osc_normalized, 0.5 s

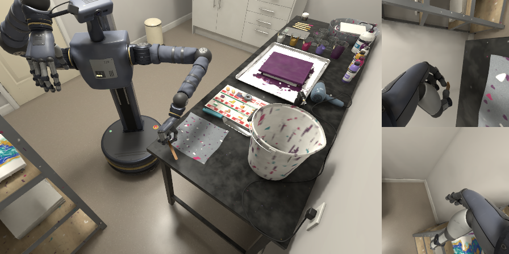R 554 3 493, 0 0 -100, 100 0 0, 96, tips 15 -12 123, 21 106 124, 4 106 125, -13 107 122, -28 104 102. L 560 325 77, 62 17 -77, -26 96 0, 1, tips 18 -34 107, 18 -57 108, 6 -43 69, -10 -41 61, -21 -40 55. Camera 1177 351 898, -66 8 -75, 12 99 0

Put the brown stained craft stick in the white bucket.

[-0.002, 0.000, 0.052, 0.000, 0.000, 0.000, -1.00, 0.000, 0.000, 0.000, 0.000, 0.000, 0.000, 0.000, 0.000, 0.000, 0.000, 0.000, 0.000, 0.000, 0.000, 0.000, 0.000, -0.002, 0.051, 0.000, 0.000, 0.000, 1.00, 0.000, 0.000, 0.000, 0.000, 0.000, 0.000, 0.000, 0.000, 0.000, 0.000, 0.000, 0.000, 0.000, 0.000, 0.000]
